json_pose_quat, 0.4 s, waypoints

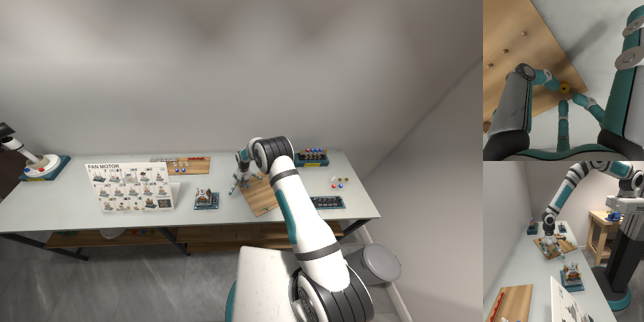R 621 257 881, 0 0 -100, 81 59 0, 30, tips 0 -23 133, 113 -37 129, 14 18 132, -14 19 132, -113 -37 129. Base. Camera 20 198 1808, 64 8 -76, 12 -99 0
{"arm": {"position": [0.621, 0.257, 0.881], "rotation": [0.001, 0.455, 0.891, 0.000], "gripper": 0.030, "thumb": [0.000, -0.023, 0.133], "index": [0.113, -0.037, 0.129], "middle": [0.014, 0.018, 0.132], "ring": [-0.014, 0.019, 0.132], "little": [-0.113, -0.037, 0.129]}, "base": [0.000, 0.000, 0.000]}

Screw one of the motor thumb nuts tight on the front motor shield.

{"arm": {"position": [0.621, 0.258, 0.861], "index": [0.112, -0.037, 0.130], "middle": [0.013, 0.018, 0.132], "little": [-0.113, -0.037, 0.130]}, "base": [-0.001, 0.000, 0.000]}
